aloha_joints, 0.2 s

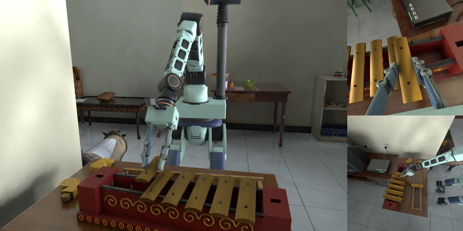R joints -3 44 -10 93 54 5 132, 752 -56 876, 65 -6 -76, -10 -99 -1, 38. Torso joints 301. Base. Camera 1478 143 1202, -96 -18 -23, -18 98 -1
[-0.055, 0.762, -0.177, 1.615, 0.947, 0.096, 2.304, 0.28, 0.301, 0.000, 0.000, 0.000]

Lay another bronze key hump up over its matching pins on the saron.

[-0.043, 0.821, -0.224, 1.508, 0.887, 0.149, 2.375, 0.12, 0.301, 0.000, 0.000, 0.000]
